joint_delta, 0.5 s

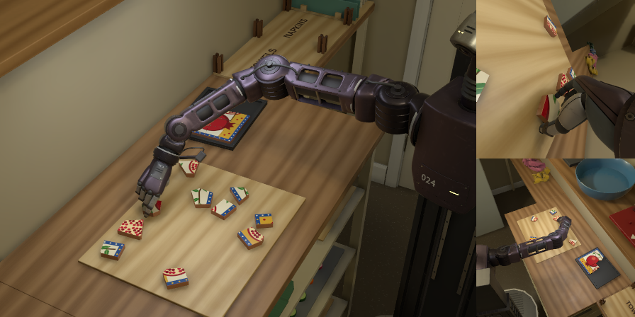R joints 79 82 -104 64 132 -34 -76, 457 -570 26, 14 -26 -95, 88 47 0, 37, tips 12 5 105, 13 73 106, 6 36 62, -8 34 55, -18 33 50. Torso joints 656. Base. Camera 1232 467 1138, -57 -55 -60, -70 72 1

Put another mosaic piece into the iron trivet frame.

R499499500499501500499476t500514499i500487499m500500498r500500498l501500499 B500500500
